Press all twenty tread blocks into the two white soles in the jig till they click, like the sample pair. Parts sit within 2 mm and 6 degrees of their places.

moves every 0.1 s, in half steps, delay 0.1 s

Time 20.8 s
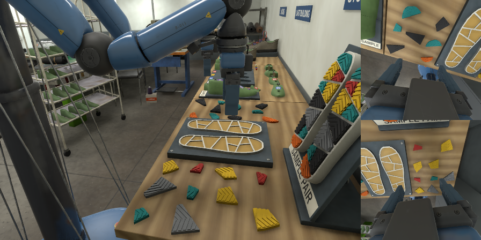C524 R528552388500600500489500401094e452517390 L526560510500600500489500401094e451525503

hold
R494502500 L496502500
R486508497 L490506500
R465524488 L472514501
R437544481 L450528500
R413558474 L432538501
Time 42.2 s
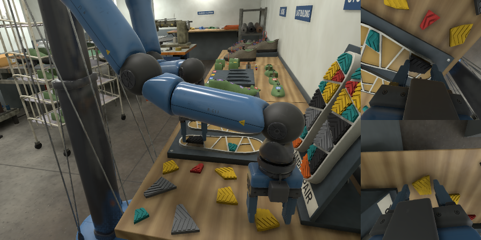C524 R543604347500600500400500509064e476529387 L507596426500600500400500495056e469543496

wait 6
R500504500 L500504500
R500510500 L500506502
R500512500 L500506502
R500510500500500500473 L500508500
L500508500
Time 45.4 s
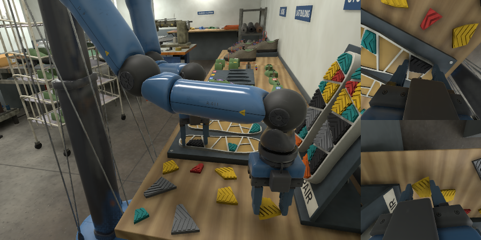C524 R543598347500600500400500509046e475530388 L507600426500600500400500496063e469543496

R498486520500482500500 L505484506500500500492
R498484546500458500500 L520480522
R499484572500434500500 L540482544500498500500
R497490591500416500500 L567490570500494500500
R497498599500408500500 L585498588500494500500
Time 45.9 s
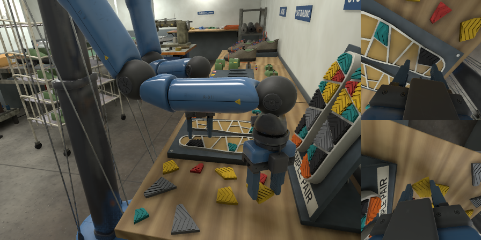C524 R543594362500600500408500461046e470535396 L516595436500600500400500493055e470544500

R498502601500406500500 L592500598500494500500
R498500601500406500500 L594500598502492498500
R495500599500406502500 L595500595502492498500
R495500599502406502500 L596500597502494498500
R497500599502406500500 L596498597500494498500
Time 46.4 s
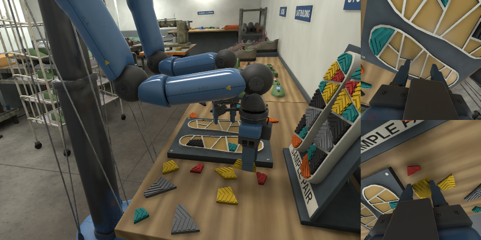C524 R542594388500600499466499406046e465539405 L540596460499600500401499488055e474544506

R497500599500406500500 L596500597500494500500
R497500599500406500500 L596500597502494500500
R497500599502408500500 L596500597502492498500
R499500595502412500500 L591502592502492498500
R498502589500416500500 L585506586502494500500
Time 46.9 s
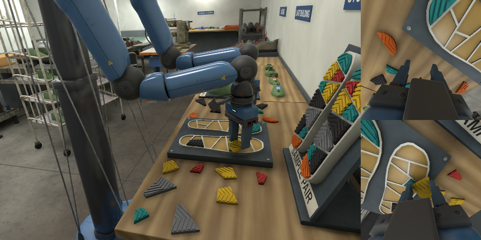C524 R541594415500600500552500415046e462541414 L566596487500600500402499481055e487541509

R497504573500430500500 L571514574
R498506558500444500500 L558520559500496498500
R500506540500462500500 L540524538
R498504524502476500500 L524522522502498498500
R499504510502488500500 L511518511
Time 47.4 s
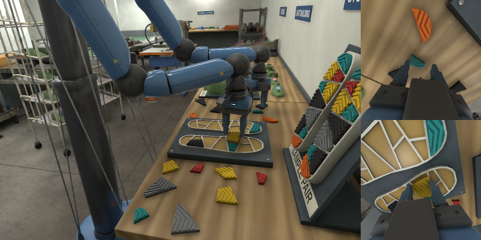C524 R541595432500600500590500456047e462541420 L582602504500600500403500478055e503534513

R498504502 L502512504
L500508500
hold
R500500500
hold
hold
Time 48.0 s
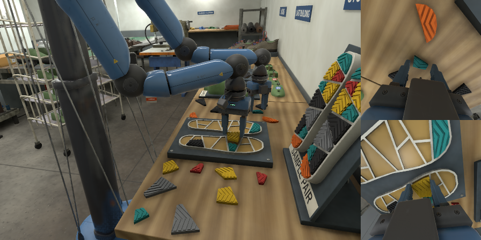C524 R541596433500600500590500457048e462541420 L582604504500600500403500478055e504534513

hold
R500502500 L500504498
R500506500 L502510498
R500506500 L502510500
R500506500 L502508500500498500473
R500508500 L500506500
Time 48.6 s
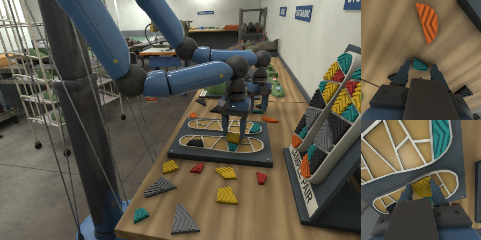C524 R541598432500600500590500457048e462541420 L583606504500600500403500477055e504533513

R500508500 L498502500
R500506500
R498506500500498500500 L498498500
R496514498
R494526497
